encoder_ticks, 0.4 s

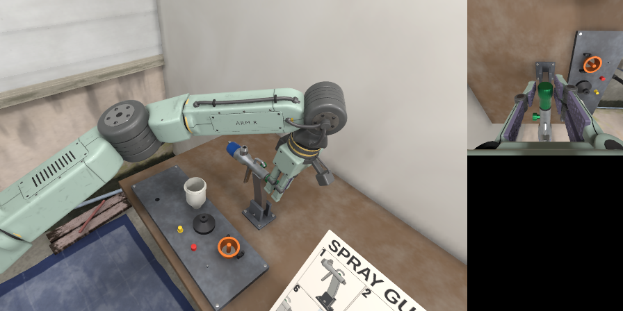R joints -18 107 84 61 -94 -112 -138, 830 -103 990, -1 19 -98, -100 -8 0, 33. Torso joints 616. Base. Camera 479 -380 1466, 45 60 -67, 83 -56 5
1842,3261,2999,2743,977,778,480,33,616,0,0,2048

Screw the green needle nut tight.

1686,3256,2936,2987,1006,937,380,33,616,0,0,2048
